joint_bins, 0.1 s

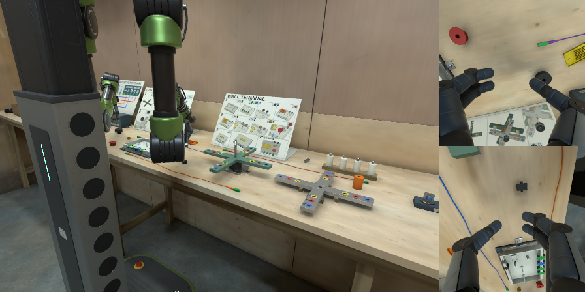R joints -44 -11 129 -26 -92 -138, 343 -21 84, -7 3 -100, -99 9 7, 34, tips 0 -26 146, 12 25 147, -12 25 147. L joints 44 1 122 -18 -86 -156, 359 530 111, 0 0 -100, 31 95 0, 54, tips 0 36 134, 12 -35 135, -12 -35 136. Torso joints 637. Base. Camera -411 -757 412, 78 54 -32, 57 -82 0

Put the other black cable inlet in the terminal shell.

128 121 128 125 134 131 69 128 128 128 128 128 128 128 128 128 128 128 128 128 128 128 111 128 128 128 128 128 128 128 128 128 128 128 128 128
